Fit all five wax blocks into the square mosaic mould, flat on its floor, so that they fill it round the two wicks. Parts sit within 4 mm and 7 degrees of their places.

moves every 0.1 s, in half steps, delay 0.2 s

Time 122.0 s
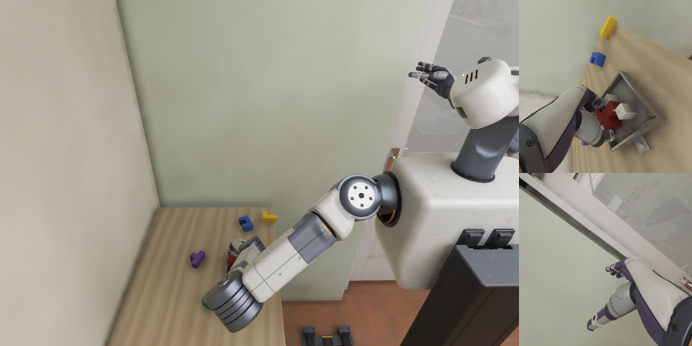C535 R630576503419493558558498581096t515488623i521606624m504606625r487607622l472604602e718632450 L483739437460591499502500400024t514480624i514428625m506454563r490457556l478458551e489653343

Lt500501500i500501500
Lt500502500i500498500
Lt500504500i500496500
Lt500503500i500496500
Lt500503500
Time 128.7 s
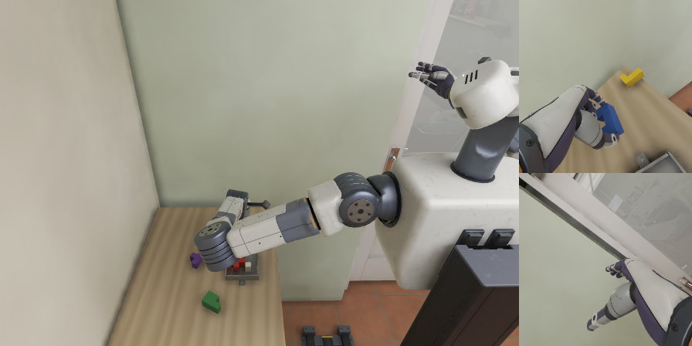C535 R630576503419493558558498581096t515488623i521606624m504606625r487607622l472604602e718632450 L489724477499600501487500401039t516490624i515416625m506455563r490458556l478458551e477649377

L493500446500544500500
L494500447500544500500
L496498448500546500500
L494500447501544498500
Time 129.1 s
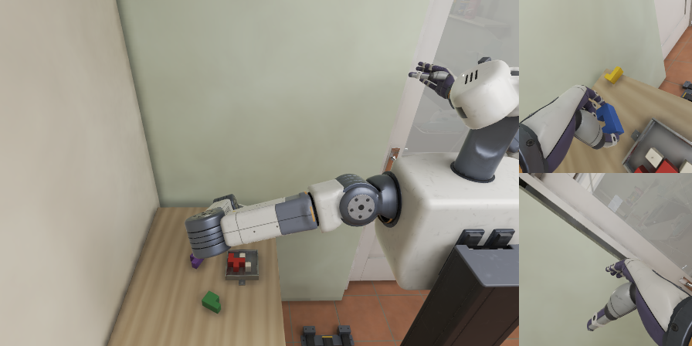C535 R630576503419493558558498581096t515488623i521606624m504606625r487607622l472604602e718632450 L487724467499600501459500409039t516490624i515416625m506455563r490458556l478458551e472636375

L494500447500544500500
L493500446500546500500
L494500447500546500500
L493500446500544500500
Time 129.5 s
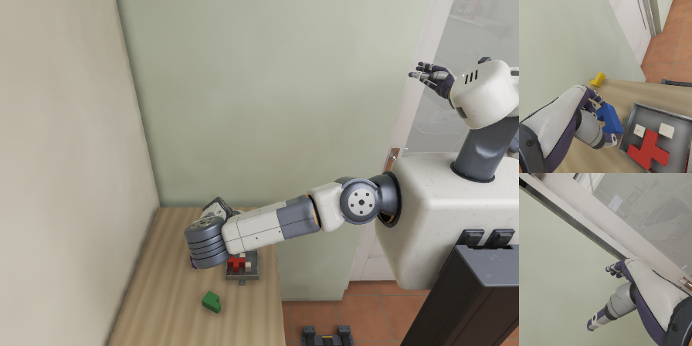C535 R630576503419493558558498581096t515488623i521606624m504606625r487607622l472604602e718632450 L486724457500600502435501424039t516490624i515416625m506455563r490458556l478458551e473637369

L494500449502544501500
L493500446501546503500e500494491
L494500447499546502500
L493500446499546502500
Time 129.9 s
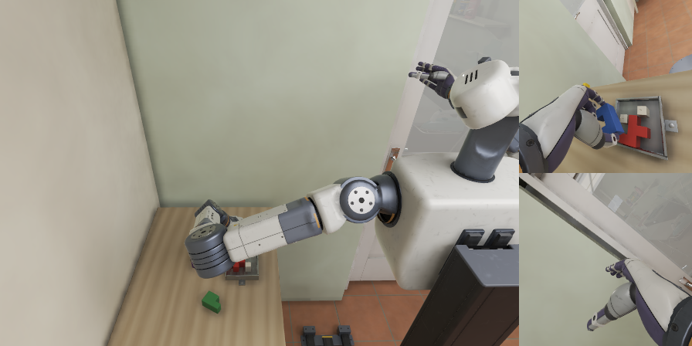C535 R630576503419493558558498581096t515488623i521606624m504606625r487607622l472604602e718632450 L485724447500600503416501446039t516490624i515416625m506455563r490458556l478458551e475639365

L494504449500544500500
L494506449500542500500
L494508452499540502500
L495510459499534502500
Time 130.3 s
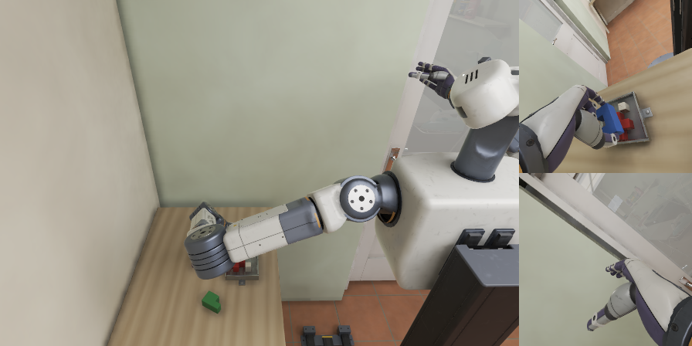C535 R630576503419493558558498581096t515488623i521606624m504606625r487607622l472604602e718632449 L484724438500600503405501470039t516490624i515416625m506455563r490458556l478458551e475638364

L496510469499528502500e496490503
L497506480500518500500e495492504
L499504490
L500502496
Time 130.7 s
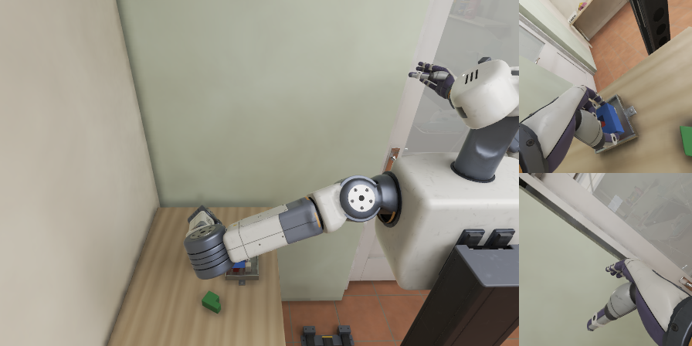C535 R630576503419493558558498581096t515488623i521606624m504606625r487607622l472604602e718632449 L482726429499600503400500495039t516490624i515416625m506455563r490458556l478458551e474638363

hold
hold
hold
hold
L501506503499502502500
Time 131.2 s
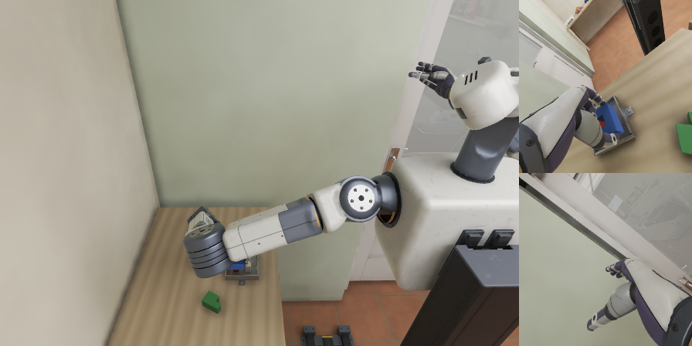C535 R630576503419493558558498581096t515488623i521606624m504606625r487607622l472604602e718632450 L482727429500600503400500497039t516490624i515416625m506455563r490458556l478458551e474637363

L500512504
L500516504
L501514503
L500514500
L501516498
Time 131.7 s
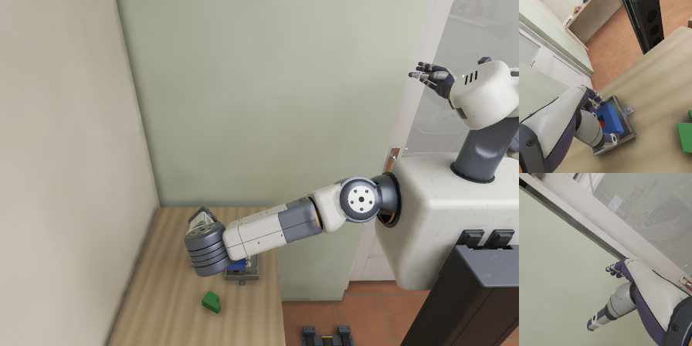C535 R630576503419493558558498581096t515488623i521606624m504606625r487607622l472604602e718632450 L482729429499600503400499498039t516490624i515416625m506455563r490458556l478458551e474638365

L500520500
L500524500
L500526500
L500526500
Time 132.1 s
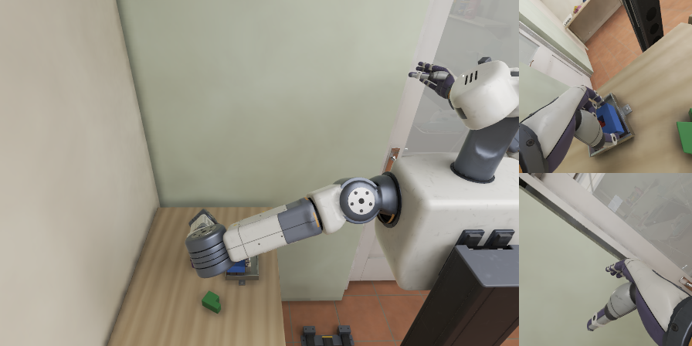C535 R630576503419493558558498581096t515488623i521606624m504606625r487607622l472604602e718632450 L483732429499600503400499498039t516490624i515416625m506455563r490458556l478458551e475640366

L500522500
L501518503
L501512503
L500508500
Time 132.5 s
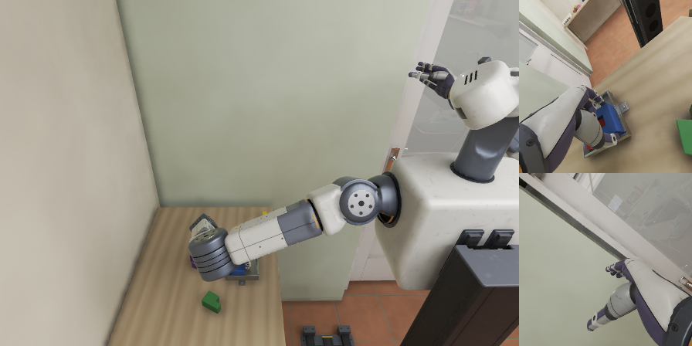C535 R630576504419493558558498581096t515488623i521606624m504606625r487607622l472604602e718632450 L482737429499600503400499498039t516490624i515416625m506455563r490458556l478458551e476644366

hold
hold
hold
L500502500t500489499i501511499
Lt500499500i500501500
